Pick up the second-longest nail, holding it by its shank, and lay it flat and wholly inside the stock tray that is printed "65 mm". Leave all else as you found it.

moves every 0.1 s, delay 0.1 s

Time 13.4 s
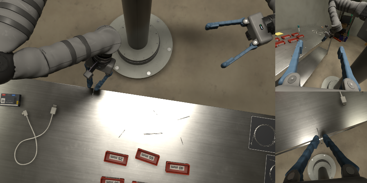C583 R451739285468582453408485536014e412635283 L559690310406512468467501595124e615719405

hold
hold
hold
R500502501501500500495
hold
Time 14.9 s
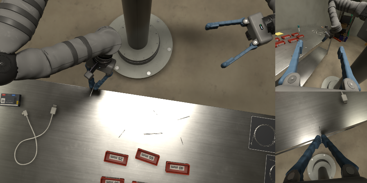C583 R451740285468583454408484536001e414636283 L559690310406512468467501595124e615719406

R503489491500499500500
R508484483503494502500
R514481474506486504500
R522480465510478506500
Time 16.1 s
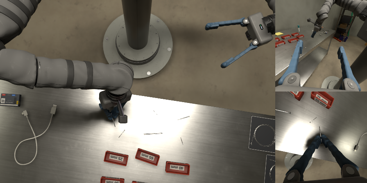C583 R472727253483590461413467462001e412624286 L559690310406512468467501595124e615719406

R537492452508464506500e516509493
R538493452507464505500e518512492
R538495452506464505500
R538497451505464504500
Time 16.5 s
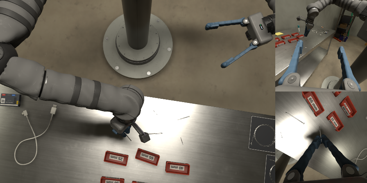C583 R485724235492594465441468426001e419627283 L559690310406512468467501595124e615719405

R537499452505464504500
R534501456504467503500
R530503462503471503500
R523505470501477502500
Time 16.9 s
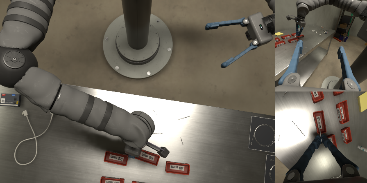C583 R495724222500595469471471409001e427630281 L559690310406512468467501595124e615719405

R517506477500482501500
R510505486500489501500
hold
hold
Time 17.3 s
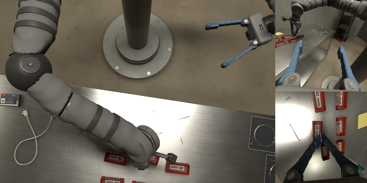C583 R501725215504596471489471405001e434634279 L559690310406512468467501595124e615719405

hold
hold
R500506500
R500512499
R501519499
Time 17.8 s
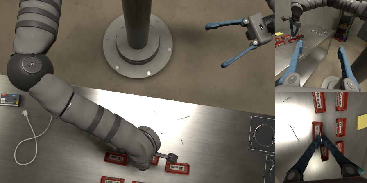C583 R501726215504595471490471405001e435635279 L559690310406512468467501595124e615719406

R501522498500501500500
R500519499
R500514499
R500507500
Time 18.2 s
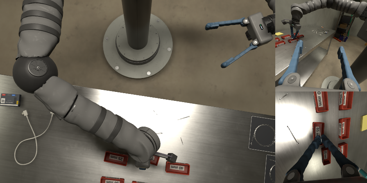C583 R501733214504596471489471405001e436639278 L559690310406512468467501595124e615719406

R500504500
hold
hold
hold
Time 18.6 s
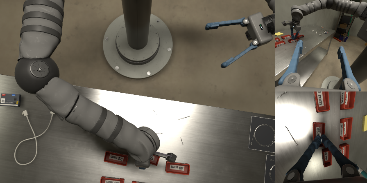C583 R501734214504596471489471405001e436640278 L559690310406512468467501595124e615719406

R500500500500500500510
R500500500500500500503
R500499500
R500493501
R500484502
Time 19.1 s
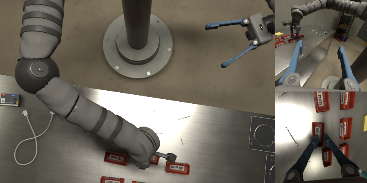C583 R501734214504596471489471405016e436640278 L559690310406512468467501595124e615719406

R499470505
R497459508500500500540
R496451513500500500540
R494450518500500500540
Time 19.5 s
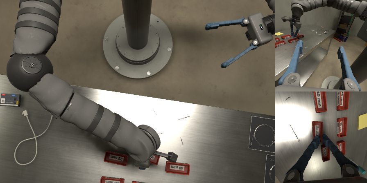C583 R501724216504595470489471405008e434635279 L559690310406512468467501595124e615719406

R495457519500500500540
R495467517501500500540
R497481512501500500540
R498491506501500500540
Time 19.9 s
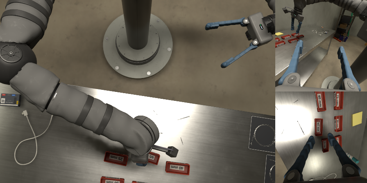C583 R499711221504595470489471405048e428625281 L559690310406512468467501595124e615719406

R499497503501500500540
R500499501500500500540
R500500500500500500540
R500500500500500500536
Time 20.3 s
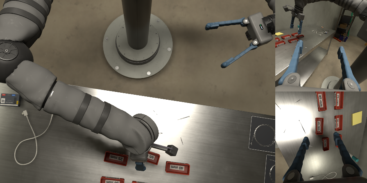C583 R499710223504595471489471405088e427624282 L559690310406512468467501595124e615719406

hold
hold
hold
hold
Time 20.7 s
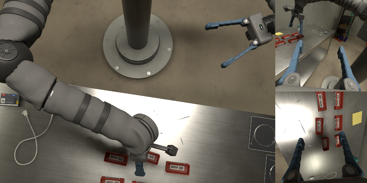C583 R499710222504596471489471405124e427624282 L559690310406512468467501595124e615719406

hold
hold
hold
hold
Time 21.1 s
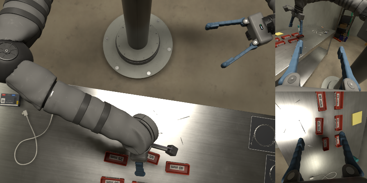C583 R499710222504596471489471405124e427624282 L559690310406512468467501595124e615719406

hold
hold
hold
hold
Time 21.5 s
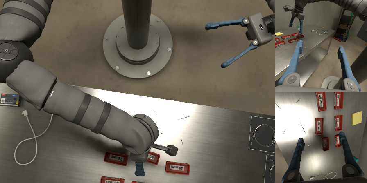C583 R499710222504596471489471405124e427624282 L559690310406512468467501595124e615719406

done
